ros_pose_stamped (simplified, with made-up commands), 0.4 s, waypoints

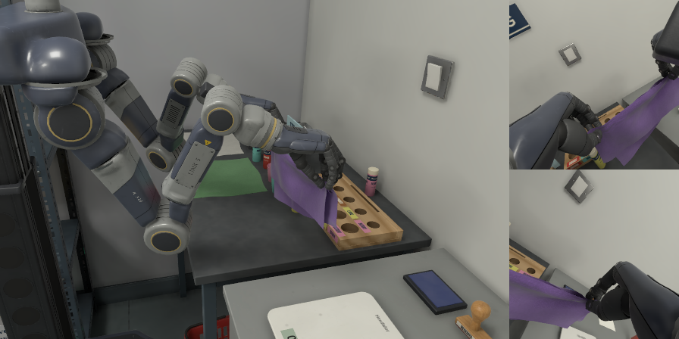R 515 -302 1102, 41 -14 -90, 90 -11 42, 1, tips 14 40 125, 21 53 126, 4 59 124, -13 49 122, -28 51 109. L 480 -101 1101, 36 -26 -90, -92 8 -39, 0, tips 16 -41 122, 21 -55 125, 4 -54 124, -12 -51 122, -28 -52 109. Base. Camera 194 -919 1451, 26 86 -44, 96 -27 3
right_pose: {position: {x: 0.5149, y: -0.3023, z: 1.1017}, orientation: {x: 0.735, y: 0.641, z: 0.111, w: 0.190}}
right_gripper: {position: 0.0013}
right_thumb: {thumb_x: 0.0141, thumb_y: 0.0398, thumb_z: 0.1251}
right_index: {index_x: 0.0206, index_y: 0.0527, index_z: 0.1263}
right_middle: {middle_x: 0.0040, middle_y: 0.0594, middle_z: 0.1243}
right_ring: {ring_x: -0.0125, ring_y: 0.0488, ring_z: 0.1216}
right_little: {little_x: -0.0275, little_y: 0.0512, little_z: 0.1088}
left_pose: {position: {x: 0.4795, y: -0.1013, z: 1.1007}, orientation: {x: -0.640, y: 0.734, z: -0.222, w: 0.049}}
left_gripper: {position: 0.0000}
left_thumb: {thumb_x: 0.0156, thumb_y: -0.0412, thumb_z: 0.1221}
left_index: {index_x: 0.0208, index_y: -0.0549, index_z: 0.1247}
left_middle: {middle_x: 0.0038, middle_y: -0.0544, middle_z: 0.1244}
left_ring: {ring_x: -0.0124, ring_y: -0.0510, ring_z: 0.1218}
left_little: {little_x: -0.0279, little_y: -0.0524, little_z: 0.1093}
base: {forward: 0.0000, left: 0.0000, turn_left: 0.000}

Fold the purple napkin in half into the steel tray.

right_pose: {position: {x: 0.5212, y: -0.3259, z: 1.1203}, orientation: {x: 0.742, y: 0.618, z: 0.124, w: 0.231}}
right_gripper: {position: 0.0000}
right_thumb: {thumb_x: 0.0163, thumb_y: 0.0544, thumb_z: 0.1205}
right_index: {index_x: 0.0198, index_y: 0.0411, index_z: 0.1224}
right_middle: {middle_x: 0.0040, middle_y: 0.0589, middle_z: 0.1245}
right_ring: {ring_x: -0.0126, ring_y: 0.0489, ring_z: 0.1217}
left_pose: {position: {x: 0.4790, y: -0.1250, z: 1.1198}, orientation: {x: -0.629, y: 0.731, z: -0.258, w: 0.057}}
left_gripper: {position: 0.0005}
left_thumb: {thumb_x: 0.0163, thumb_y: -0.0460, thumb_z: 0.1204}
left_index: {index_x: 0.0204, index_y: -0.0499, index_z: 0.1229}
left_middle: {middle_x: 0.0040, middle_y: -0.0540, middle_z: 0.1238}
left_ring: {ring_x: -0.0124, ring_y: -0.0515, ring_z: 0.1217}
left_little: {little_x: -0.0277, little_y: -0.0532, little_z: 0.1094}
base: {forward: 0.0002, left: 0.0003, turn_left: 0.000}
